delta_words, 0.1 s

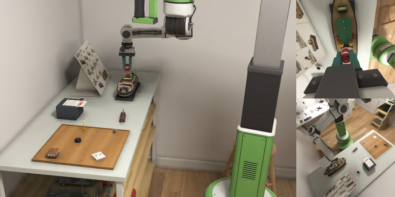R -118 676 2115, 0 100 -1, 100 0 -7, 27. Base. Camera 1692, 1 39 92, 100 -2 0

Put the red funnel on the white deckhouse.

R right 7 down 6 away 32 cw 3 close 2 B500500500
